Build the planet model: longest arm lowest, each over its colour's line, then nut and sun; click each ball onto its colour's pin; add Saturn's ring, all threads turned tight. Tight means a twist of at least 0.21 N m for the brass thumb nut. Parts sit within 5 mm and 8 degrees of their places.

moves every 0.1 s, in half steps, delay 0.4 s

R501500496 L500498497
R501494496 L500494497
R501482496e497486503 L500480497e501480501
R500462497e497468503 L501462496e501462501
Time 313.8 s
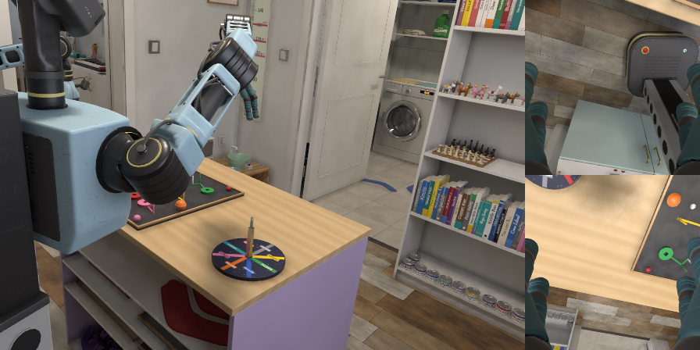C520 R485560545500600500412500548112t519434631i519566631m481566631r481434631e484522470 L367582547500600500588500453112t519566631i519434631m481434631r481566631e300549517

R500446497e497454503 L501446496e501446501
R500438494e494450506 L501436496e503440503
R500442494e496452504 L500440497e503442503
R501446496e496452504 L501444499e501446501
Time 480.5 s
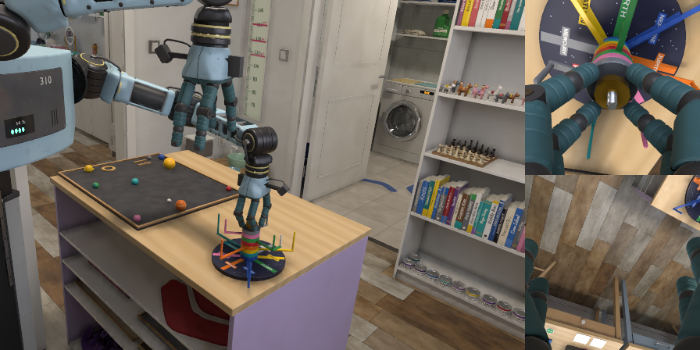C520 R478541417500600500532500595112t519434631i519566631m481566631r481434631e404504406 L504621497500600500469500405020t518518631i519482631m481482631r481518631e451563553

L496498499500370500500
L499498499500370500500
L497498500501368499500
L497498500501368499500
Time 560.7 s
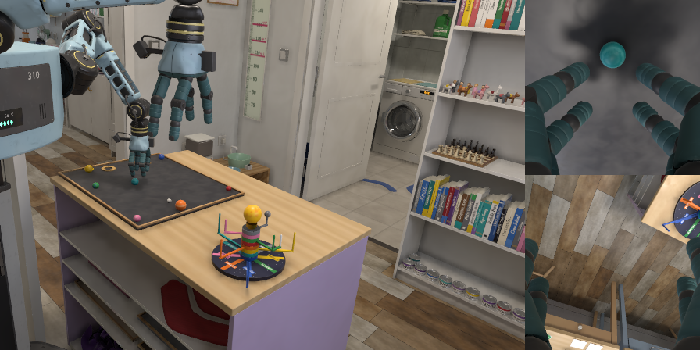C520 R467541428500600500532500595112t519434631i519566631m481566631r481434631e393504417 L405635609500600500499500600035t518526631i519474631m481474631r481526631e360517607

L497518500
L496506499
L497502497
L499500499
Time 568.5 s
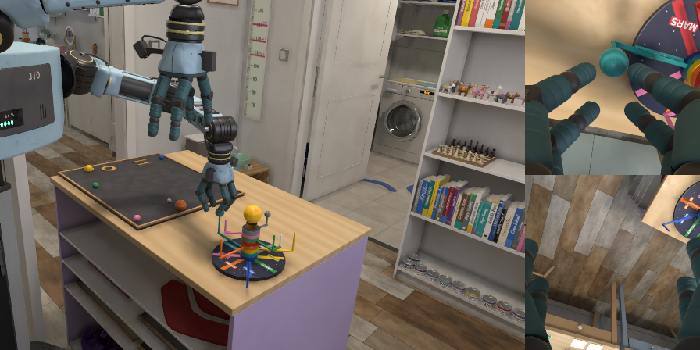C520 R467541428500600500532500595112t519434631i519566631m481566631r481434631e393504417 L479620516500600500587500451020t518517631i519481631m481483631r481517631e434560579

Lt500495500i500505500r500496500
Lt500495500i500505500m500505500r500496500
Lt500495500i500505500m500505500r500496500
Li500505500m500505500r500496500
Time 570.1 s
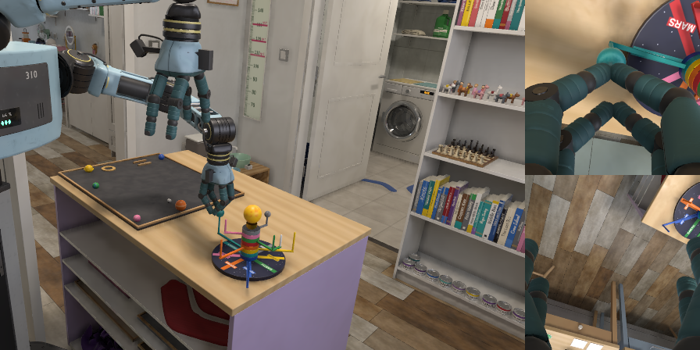C520 R466541428500600500532500595112t519434631i519566631m481566631r481434631e393504417 L479622516502600501587499451000t519505631i519492631m481495631r481507631e435561578

L496496501t500494498i500510497
L497494503t500499499i500505498m500502498r500498498
L496494501t500510500i500494500m500491500r500508500
Lt500517500i500487500m500484500r500514500
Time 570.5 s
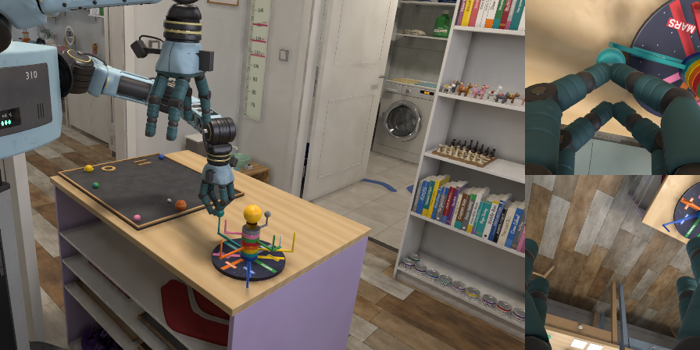C520 R467541428500600500532500595112t519434631i519566631m481566631r481434631e393504417 L479622516502600502587499451000t519505631i519492631m481495631r481507631e435561578

Lt500515501i500486501m500485501r500514501
Lt500509500i500490500
Lm500495500
hold
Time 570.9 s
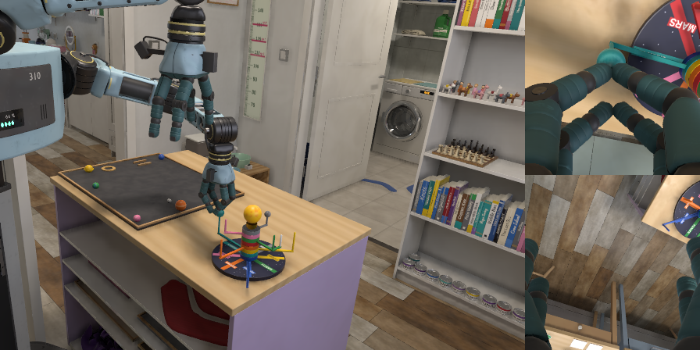C520 R467541428500600500532500595112t519434631i519566631m481566631r481434631e393504417 L479621516500600500587500451009t519513631i519488631m481488631r481512630e435560579

L499500499
L497512500
L497524500
L497528500
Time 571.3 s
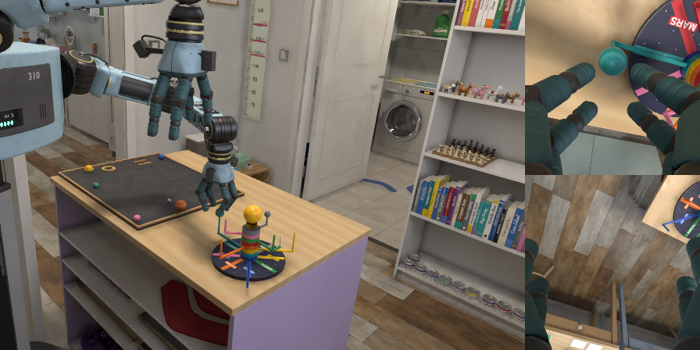C520 R467541428500600500532500595112t519434631i519566631m481566631r481434631e393504417 L479621516500600500587500451027t519522631i519478631m481478631r481522631e435560579

L497524500
hold
hold
hold
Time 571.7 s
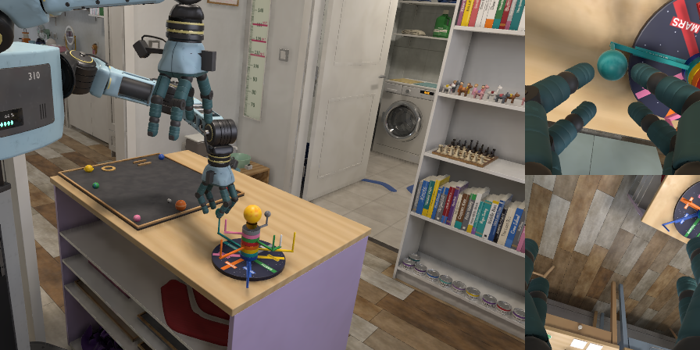C520 R467541428500600500532500595112t519434631i519566631m481566631r481434631e393504417 L479624516500600500587500451027t519522631i519478631m481478631r481522631e434561578

Lt500496500i500505500m500505500r500495500
L499500499
Lt500496500m500505500r500495500
Lt499500500i500501500
Lt500497499i500506498m500504498r500495498
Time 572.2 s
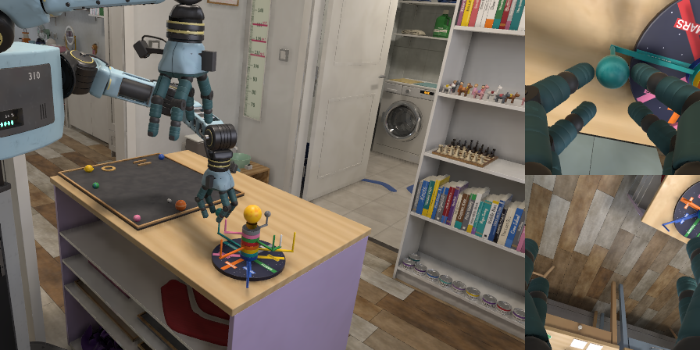C520 R467541428500600500532500595112t519434631i519566631m481566631r481434631e393504417 L479626516500600500587500451027t519522631i519478631m481478631r481522631e434562578

Lt500494498i500511497m500508497r500491497
Lt500491497i500514495m500511495r500489495
L497496500t500492497
L497494500t500491497i500514495m500506498r500494498
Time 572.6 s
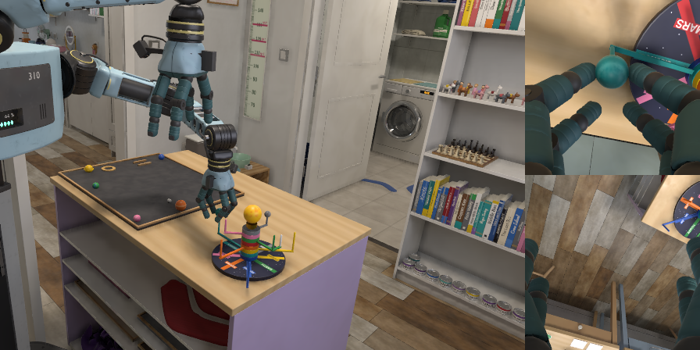C520 R467541428500600500532500595112t519434631i519566631m481566631r481434631e393504417 L479626516500600500587500451023t518519631i519480631m481483631r481517631e434562578

hold
hold
hold
Lt500496499i500507498m500501500r500499500
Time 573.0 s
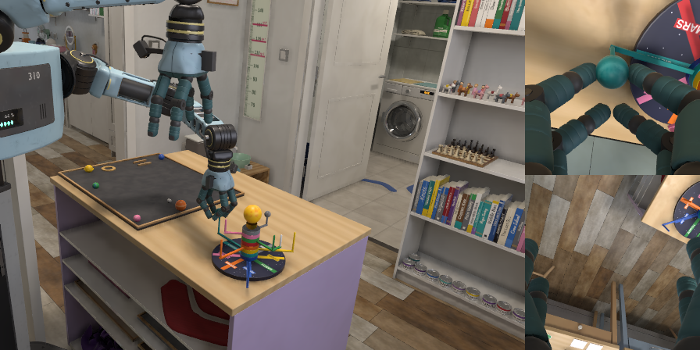C520 R467541428500600500532500595112t519434631i519566631m481566631r481434631e393504417 L479626516500600500587500451020t518518631i519482631m481493627r481507627e434562578

Lt500499500i500499500m500500499r500500499
L497494497t500502500i500498500m500498500r500502500
Lt500504500i500496500m500496500r500504500
Lt500506500i500495500m500490502r500511502
L497498500t500504500i500496500m500488503r500513503
Lt500501500i500498500m500489503r500512503
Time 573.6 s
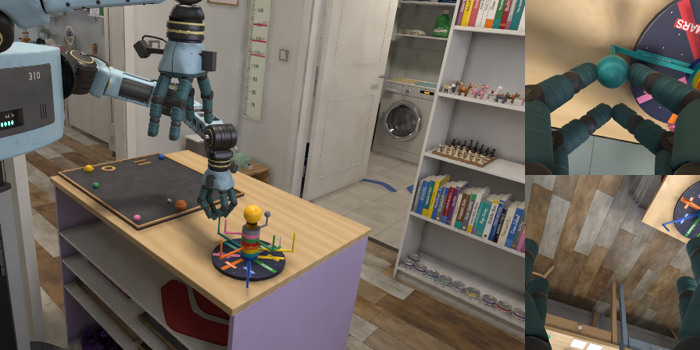C520 R467541428500600500532500595112t519434631i519566631m481566631r481434631e393503417 L479626516500600500587500451022t518519631i519480631m481492627r481507628e434562578

Lm500492502r500508502
L499480504t500499500i500501500m500496501r500504501
L497446514500502500500
L499432544500504500500
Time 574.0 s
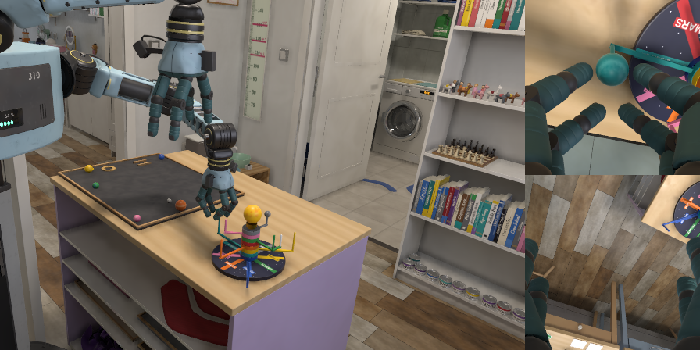C520 R467541428500600500532500595112t519434631i519566631m481566631r481434631e393504417 L479625516500600500587500451032t518524631i519476631m481483629r481517630e434562578

L500450586500508500500
L500478620501510501500
L500498637501510501500
L500510640501512501500
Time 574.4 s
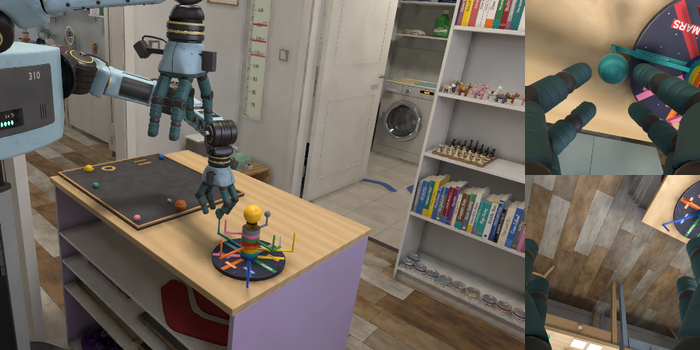C520 R467541428500600500532500595112t519434631i519566631m481566631r481434631e393504417 L479620518500600500587500450031t518523631i519476631m481478631r481522631e433559581

L500518640500512500500
L500526637500512500500
L500530634500510500500
L500536634500510500500
